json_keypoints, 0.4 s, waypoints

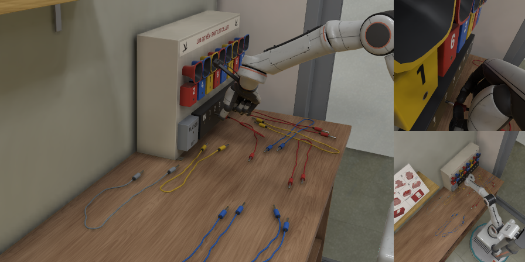R 776 -291 74, 43 3 -90, 7 -100 0, 0, tips 25 51 155, 26 78 157, 9 64 89, -14 61 80, -31 59 72. Base. Camera 173 1243 684, 39 -84 -37, -90 -43 4
{"arm": {"points": [724.5, -294.0, 182.2, 775.7, -280.7, 74.1, 777.1, -300.6, 74.1], "thumb": [24.7, 51.2, 154.6], "index": [25.9, 78.4, 157.0], "middle": [9.2, 63.8, 89.0], "ring": [-14.2, 61.1, 79.6], "little": [-31.2, 59.5, 72.0]}, "base": [0.0, 0.0, 0.000]}

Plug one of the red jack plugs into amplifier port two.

{"arm": {"points": [724.6, -296.5, 177.1, 783.2, -280.5, 73.2, 785.4, -300.5, 73.3], "thumb": [28.4, 75.4, 141.6], "index": [31.0, 57.1, 142.8], "middle": [9.2, 63.6, 89.6], "ring": [-14.4, 61.2, 79.6], "little": [-30.3, 59.4, 72.8]}, "base": [0.0, -0.1, 0.000]}
